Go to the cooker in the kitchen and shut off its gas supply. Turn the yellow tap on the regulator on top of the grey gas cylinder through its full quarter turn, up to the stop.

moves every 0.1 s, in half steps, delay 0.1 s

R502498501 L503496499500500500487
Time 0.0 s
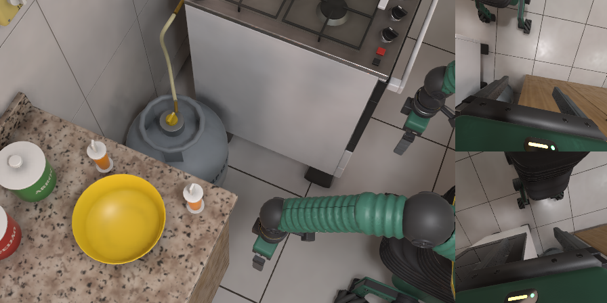C566 R619841411500600500454500411110e662709396 L525848336500600500453500412110e587734320

R516498516 L516512499500506500500
R540498540 L534538497500516500475
R562496562 L553562498500526500500
R574496576 L564574496500532500480
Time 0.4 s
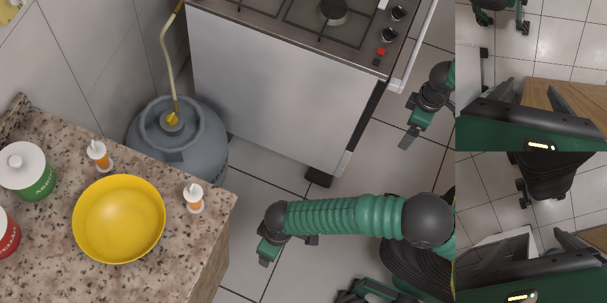C566 R624841416500600500453500411110e664708397 L530854335500600500447500415080e587734320

R578498581500498500500 L569580495500536500500
R580498582 L571582493499536502494
R580498585 L571582496501536503500
R580498585 L571582496502534501500
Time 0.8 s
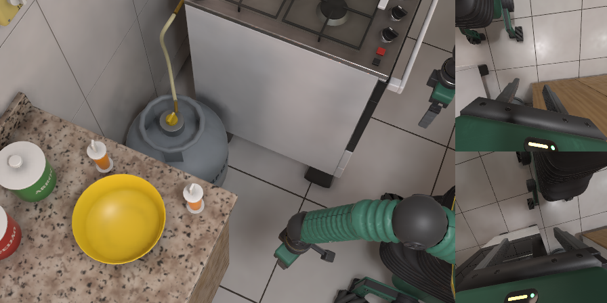C566 R640841432499600499454499411110e670706403 L543871334500600500427500431060e585737320

R574498576 L562574494500532500500
R562498565 L552562495500528500500
R542498544501498498500 L537540496500518500500
R520498521 L518516498
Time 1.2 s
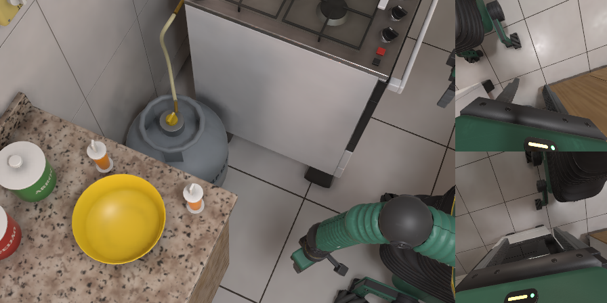C566 R654841447499600499454499411110e675706410 L555887333500600500414500448060e581744322

hold
R501498498
hold
hold
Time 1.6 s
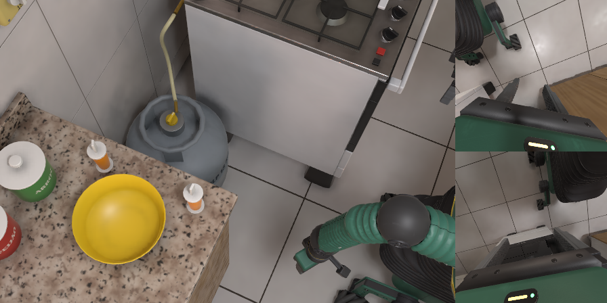C566 R655841448500600500455500411110e675707411 L557888333500600500414500450060e580745323

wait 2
R501496498 L501496498
hold
R503496499
hold
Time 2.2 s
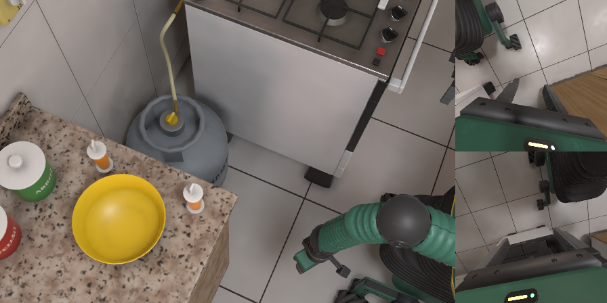C566 R655841448500600500455500411110e675707411 L557887333500600500414500450060e580745323

hold
B501500499
B505503493
B512508482
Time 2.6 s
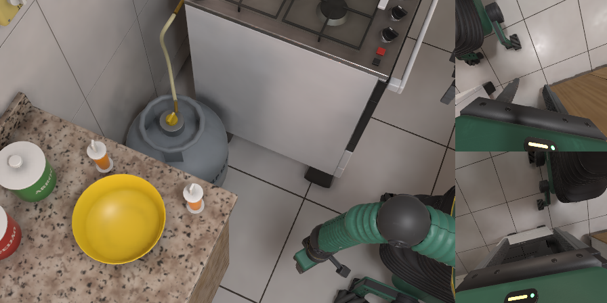C566 R655841448500600500455500411110e675707411 L556887333500600500414500450060e580745323

B520513470
B527518459
B535522449
B541525440
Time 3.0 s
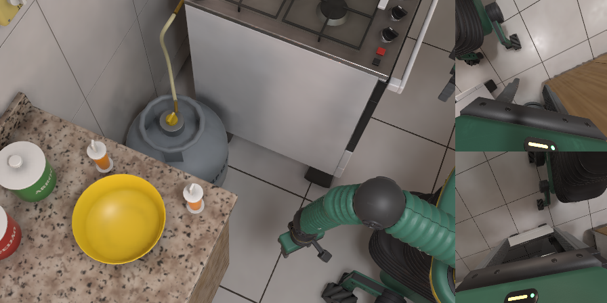C566 R655841450500600500446500416110e671707411 L545887346500600500409500459060e569745331

B546527433
B550529428
B552530424
B553531423
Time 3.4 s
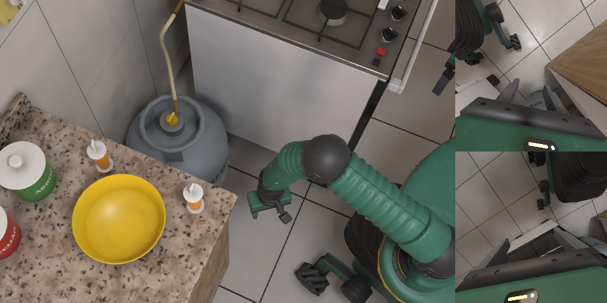C566 R654841453500600500430500429110e662707412 L525887374500600500402500478060e547745353

B553531424
B551530426
B547528431
B543525437
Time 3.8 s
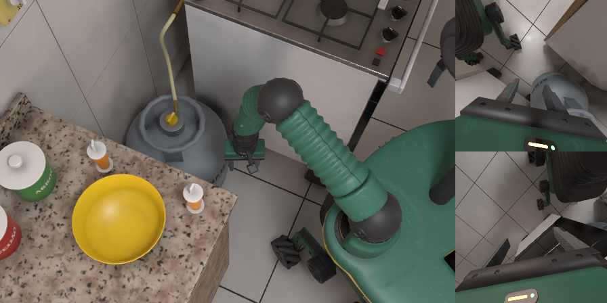C566 R653841457500600500415500447110e653707415 L510888409500600500400500501060e527745384

B537522445
B531519455
B523515466
B515510478
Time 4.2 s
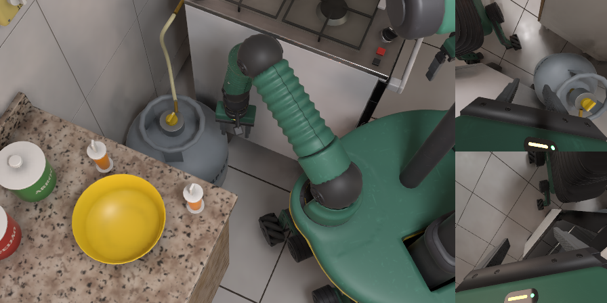C566 R654841460500600500408500460110e646707418 L505888435500600500401500517060e518745410

B507504490
hold
L503494499
hold
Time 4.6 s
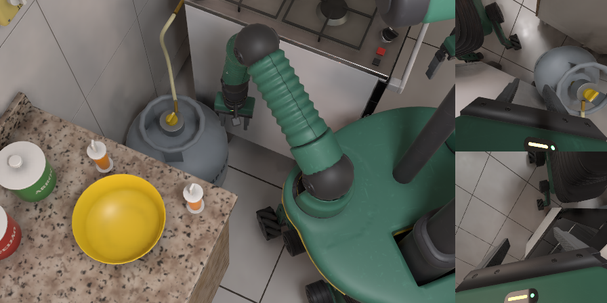C566 R655841461500600500407500463110e645707420 L505887440500600500402500519060e516745417

hold
hold
hold
hold
L471498507500504500500
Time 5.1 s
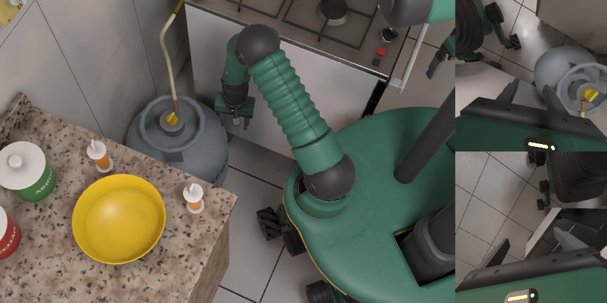C566 R655841461500600500407500463110e645707420 L505887440500600500402500519060e516745416

L440498517500510500500
L416500522500512500500
L408500524500514500500
L404500526502514501500
